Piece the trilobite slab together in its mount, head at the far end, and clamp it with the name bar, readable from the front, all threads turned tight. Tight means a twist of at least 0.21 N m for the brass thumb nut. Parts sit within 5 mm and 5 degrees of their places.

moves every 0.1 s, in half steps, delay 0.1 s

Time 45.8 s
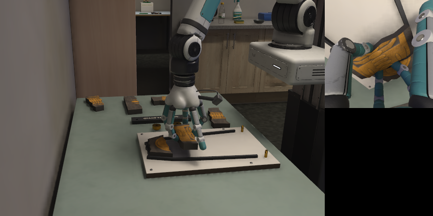C521 R515608484501600500402501482044t500469647i598468642m518524646r483524646l411472645e563463521

R501496504
hold
hold
Rt500519491m495485494r504486494
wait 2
R500510502500502502500
R500524502500504502500
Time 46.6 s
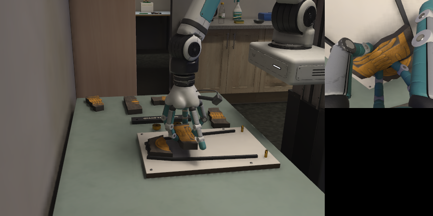C521 R515608484501600500402501482044t500469646i598468642m518524646r483524646l411472645e563463521

R502528502
R502522500
R502512502
R502508502t500514494m496489496r503490496
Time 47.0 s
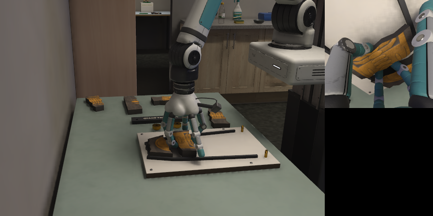C521 R515614484500600500401500484044t500469646i598468642m518524646r483524646l411472645e560467518

Rt500505498i501500500m499496499r501496499
Rt500499500m501500500r500501500
Rm501500500
R502496502m501501500r499500500
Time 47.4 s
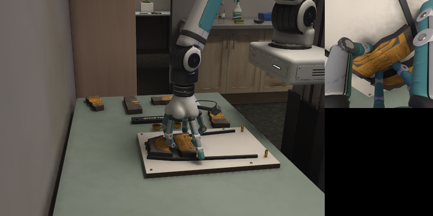C521 R515615484500600500401500484046t500468647i598469641m519525647r483525646l411472645e560467518

R502486502t500499500i499500501r499500500
R503478503t500498500m502502500r498502500
R509474504t500498499r498502499
R521478505500502500500i500499500
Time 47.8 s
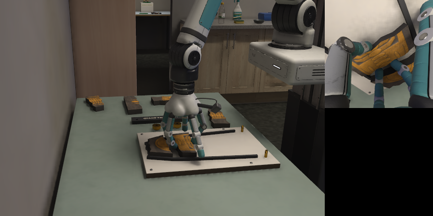C521 R515612484500600500401500484050t500466647i598468642m520526647r482526646l411472645e562465519

R545484510500506500500i507498495r498501500l489496494
R567492513500510500500i510497492m500501500l484495491
R575500515500510500500t500500501i508498494r499501501l482494488
R569510514500508500500i510497491l488496491
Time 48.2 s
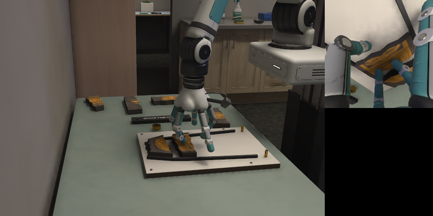C521 R526610486499600500401499489053t500465646i602467638m521528647r480527646l400468639e568460520

R547520511i510497492l491497492
R519526504500502498500l494498495
R498518502
R482508498l498499498
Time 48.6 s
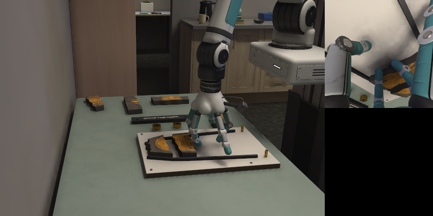C521 R534614487500600501400500492054t500465647i609465633m521528647r480528647l389464630e568461518

R472502498i504499496
R466500494i503499497m500503500
R468500495r500502500
R476500497m500504500
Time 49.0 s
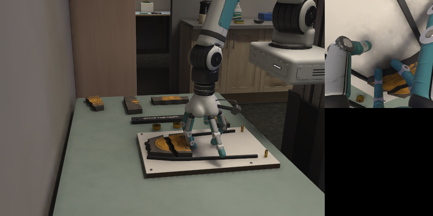C521 R529615486500600500400500492051t500465647i611464631m520526646r480527646l388464629e566463518

R486500499
Rm500504501r500503501
R498500502m501506502r500504501
Rr500504501
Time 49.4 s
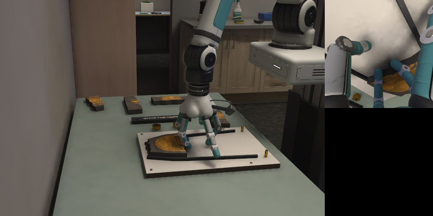C521 R525615486500600501400500492051t500465647i611464631m520525645r479527646l388464629e564464518

Rm501507502r500504501
R500500502
R508498502m501507502
R512496503
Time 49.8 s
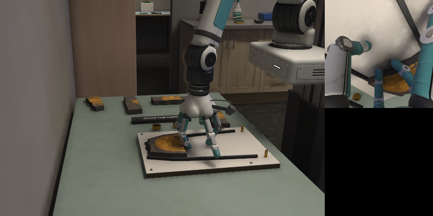C521 R526615486500600500400500492054t500465647i611464631m520529647r480529647l388464629e565463518

R508490502m501505501r499500500
R503484503m501501500r500498500
R503476503m500497499
R501472506t500498500m501498499r499500500
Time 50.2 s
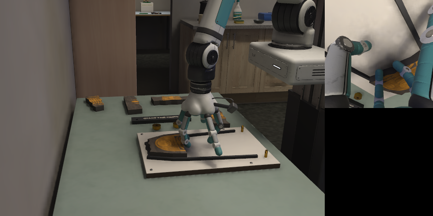C521 R527612486500600500400500492057t500465647i611464631m521532648r479529647l388464629e567461519

R491472514t500495500m502500499r497503500
R478476526500498500500
R461482544500496500500
R442488565500494500500
